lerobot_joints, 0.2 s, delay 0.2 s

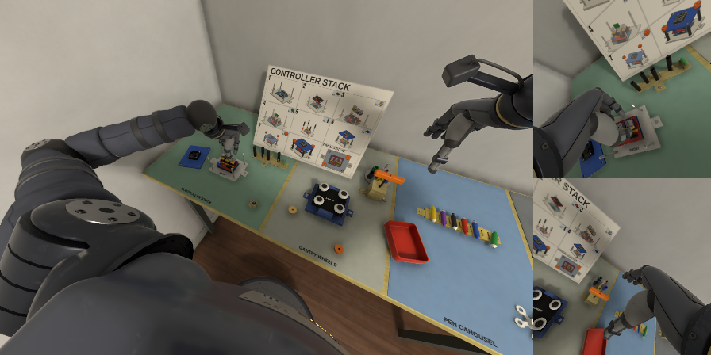R joints 84 42 -58 115 -118 103 -118, 524 -158 1093, 0 0 -100, 100 0 0, 96, tips 15 -12 123, 21 106 124, 4 106 125, -13 107 122, -28 104 102. L joints 33 74 -37 123 54 -77 53, 463 347 894, -13 -2 -99, -98 -17 13, 14, tips 14 -26 125, 15 -66 125, 6 -44 67, -10 -41 60, -22 -40 54. Torso joints 658. Head 27 53. Camera 116 34 1361, 53 27 -80, 45 -89 0
{"right_j1.pos": 84.3, "right_j2.pos": 41.7, "right_j3.pos": -57.9, "right_j4.pos": 115.4, "right_j5.pos": -117.8, "right_j6.pos": 103.0, "right_j7.pos": -118.5, "right_grip.pos": 100, "right_thumb_x.pos": 14.9, "right_thumb_y.pos": -12.0, "right_thumb_z.pos": 123.1, "right_index_x.pos": 21.1, "right_index_y.pos": 105.6, "right_index_z.pos": 124.2, "right_middle_x.pos": 4.0, "right_middle_y.pos": 106.3, "right_middle_z.pos": 125.3, "right_ring_x.pos": -12.5, "right_ring_y.pos": 106.7, "right_ring_z.pos": 121.6, "right_little_x.pos": -28.1, "right_little_y.pos": 104.3, "right_little_z.pos": 102.2, "left_j1.pos": 32.8, "left_j2.pos": 73.7, "left_j3.pos": -36.7, "left_j4.pos": 122.9, "left_j5.pos": 53.6, "left_j6.pos": -77.0, "left_j7.pos": 53.4, "left_grip.pos": 15, "left_thumb_x.pos": 14.0, "left_thumb_y.pos": -26.0, "left_thumb_z.pos": 124.6, "left_index_x.pos": 14.9, "left_index_y.pos": -66.4, "left_index_z.pos": 125.2, "left_middle_x.pos": 6.5, "left_middle_y.pos": -44.2, "left_middle_z.pos": 67.5, "left_ring_x.pos": -10.3, "left_ring_y.pos": -41.2, "left_ring_z.pos": 59.9, "left_little_x.pos": -22.0, "left_little_y.pos": -40.5, "left_little_z.pos": 53.9, "t1.pos": 658.0, "pan.pos": 27.0, "tilt.pos": 53.3}

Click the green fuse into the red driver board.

{"right_j1.pos": 84.2, "right_j2.pos": 41.7, "right_j3.pos": -57.9, "right_j4.pos": 115.3, "right_j5.pos": -117.8, "right_j6.pos": 102.9, "right_j7.pos": -118.5, "right_grip.pos": 100, "right_thumb_x.pos": 14.9, "right_thumb_y.pos": -12.0, "right_thumb_z.pos": 123.1, "right_index_x.pos": 21.1, "right_index_y.pos": 105.6, "right_index_z.pos": 124.3, "right_middle_x.pos": 3.9, "right_middle_y.pos": 106.3, "right_middle_z.pos": 125.3, "right_ring_x.pos": -12.6, "right_ring_y.pos": 106.7, "right_ring_z.pos": 121.6, "right_little_x.pos": -28.2, "right_little_y.pos": 104.3, "right_little_z.pos": 102.2, "left_j1.pos": 38.2, "left_j2.pos": 70.3, "left_j3.pos": -35.7, "left_j4.pos": 121.0, "left_j5.pos": 61.6, "left_j6.pos": -74.6, "left_j7.pos": 33.4, "left_grip.pos": 14, "left_thumb_x.pos": 14.8, "left_thumb_y.pos": -26.0, "left_thumb_z.pos": 124.6, "left_index_x.pos": 15.0, "left_index_y.pos": -66.5, "left_index_z.pos": 125.4, "left_middle_x.pos": 6.5, "left_middle_y.pos": -42.8, "left_middle_z.pos": 72.6, "left_ring_x.pos": -10.4, "left_ring_y.pos": -41.2, "left_ring_z.pos": 63.3, "left_little_x.pos": -21.8, "left_little_y.pos": -39.8, "left_little_z.pos": 57.9, "t1.pos": 658.0, "pan.pos": 26.9, "tilt.pos": 53.3}
